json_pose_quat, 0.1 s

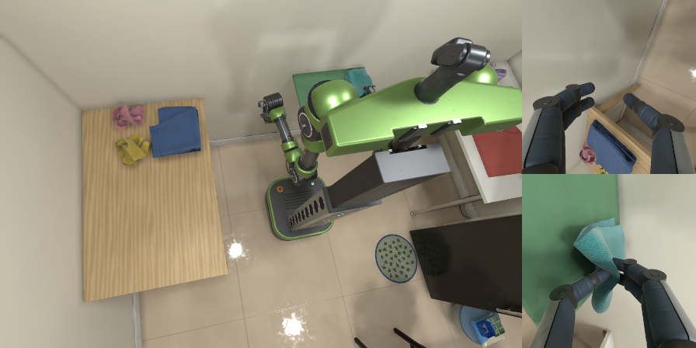R 497 -347 182, 88 -2 -47, 47 -1 88, 0, tips 0 -7 142, 12 9 146, -12 11 147. L 434 290 212, 61 8 -79, -78 -11 -62, 40, tips 0 29 146, 12 -28 147, -12 -28 147. Base. Camera -278 555 1524, 27 -14 -95, -19 -98 9
{"right": {"position": [0.497, -0.347, 0.182], "rotation": [0.367, 0.613, 0.600, 0.361], "gripper": 0.000, "thumb": [0.000, -0.007, 0.142], "index": [0.012, 0.009, 0.146], "middle": [-0.012, 0.011, 0.147]}, "left": {"position": [0.434, 0.290, 0.212], "rotation": [0.245, -0.711, 0.622, -0.217], "gripper": 0.040, "thumb": [0.000, 0.029, 0.146], "index": [0.012, -0.028, 0.147], "middle": [-0.012, -0.028, 0.147]}, "base": [0.000, 0.000, 0.000]}

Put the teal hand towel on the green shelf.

{"right": {"position": [0.496, -0.347, 0.179], "rotation": [0.368, 0.612, 0.599, 0.361], "thumb": [0.000, 0.017, 0.127], "index": [0.012, -0.014, 0.134], "middle": [-0.012, -0.014, 0.133]}, "left": {"position": [0.435, 0.290, 0.212], "thumb": [0.000, 0.030, 0.146], "middle": [-0.012, -0.028, 0.146]}}
